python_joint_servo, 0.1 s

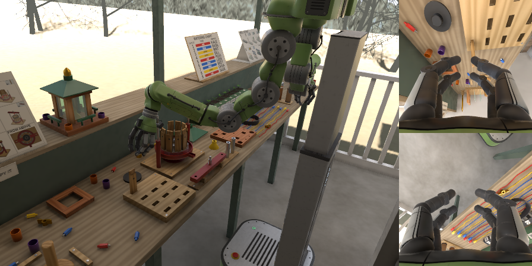R joints 85 -19 62 67 123 144 -6, 109 -587 200, 0 0 -100, 72 69 1, 35, tips 18 -26 147, 18 26 147, -18 26 147, -18 -26 147. L joints 24 6 27 78 120 119 102, 493 470 192, 7 41 -91, -99 16 0, 18, tips 18 17 147, 18 -17 147, -18 -17 147, -18 17 147. Torso joints 809. Base. Camera -249 1188 785, 48 -76 -44, -83 -55 5
right.servo_j([1.490, -0.324, 1.085, 1.173, 2.152, 2.509, -0.107])
right.gripper.move(0.035)
right.move_thumb(0.018, -0.026, 0.147)
right.move_index(0.018, 0.026, 0.147)
right.move_middle(-0.018, 0.026, 0.147)
right.move_ring(-0.018, -0.026, 0.147)
left.servo_j([0.414, 0.097, 0.470, 1.363, 2.087, 2.077, 1.775])
left.gripper.move(0.018)
left.move_thumb(0.018, 0.017, 0.147)
left.move_index(0.018, -0.017, 0.147)
left.move_middle(-0.018, -0.017, 0.147)
left.move_ring(-0.018, 0.017, 0.147)
torso.move(0.809)
base.move(0.000, 0.000, 0.000)

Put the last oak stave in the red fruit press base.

right.servo_j([1.495, -0.317, 1.081, 1.167, 2.155, 2.507, -0.109])
right.gripper.move(0.036)
left.servo_j([0.412, 0.088, 0.476, 1.372, 2.082, 2.084, 1.771])
left.move_thumb(0.018, 0.016, 0.147)
left.move_index(0.018, -0.016, 0.147)
left.move_middle(-0.018, -0.018, 0.147)
base.move(0.001, 0.001, 0.001)
